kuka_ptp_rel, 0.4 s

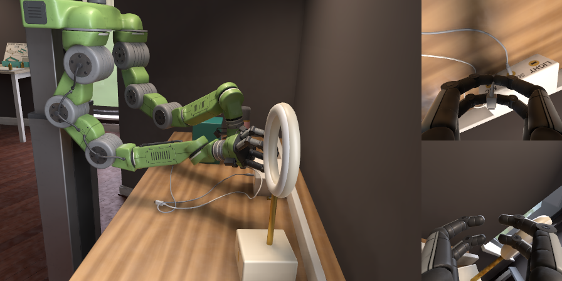R joints 4 -30 61 72 76 30 -63, 631 -341 1004, 84 -48 24, -45 -38 81, 21, tips 18 -18 130, 18 19 131, -18 18 130, -18 -18 131. L joints -34 20 39 59 116 138 39, 563 -76 848, 25 6 -97, 45 88 17, 0, tips 18 8 130, 18 -5 131, -18 -13 130, -18 14 130. Torso joints 603. Base. Camera 530 -1203 1292, -7 95 -30, 100 9 4

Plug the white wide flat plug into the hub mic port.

R: PTP_REL {A1 0.00, A2 0.08, A3 -0.04, A4 -0.07, A5 -0.01, A6 0.00, A7 0.01}
R: GRIP(20.8)
L: PTP_REL {A1 -1.14, A2 -1.62, A3 -8.35, A4 7.82, A5 5.79, A6 -3.04, A7 28.70}
L: GRIP(0.5)
L: SET_thumb({thumb_x -0.1, thumb_y -6.5, thumb_z -6.4})
L: SET_index({index_x 0.0, index_y 9.0, index_z -11.2})
L: SET_middle({middle_x 0.0, middle_y 9.3, middle_z -10.3})
L: SET_ring({ring_x 0.0, ring_y -9.3, ring_z -9.5})
